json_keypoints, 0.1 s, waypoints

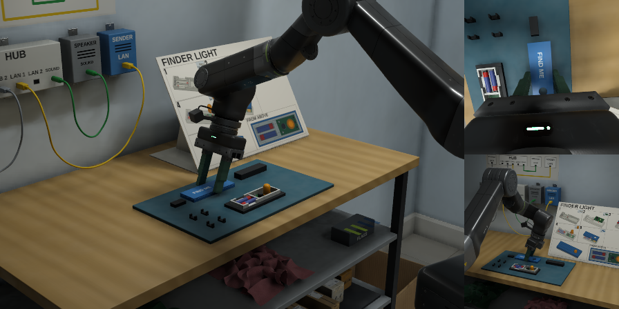R 703 230 25, -10 34 -93, 96 27 0, 45. Camera -533 878 602, 82 -47 -34, -50 -87 0
{"arm": {"points": [714.4, 188.9, 136.8, 671.6, 221.4, 24.8, 733.9, 238.6, 24.6]}}

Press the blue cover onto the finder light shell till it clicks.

{"arm": {"points": [714.4, 188.0, 136.6, 676.6, 222.3, 24.6, 729.3, 236.9, 24.7]}}
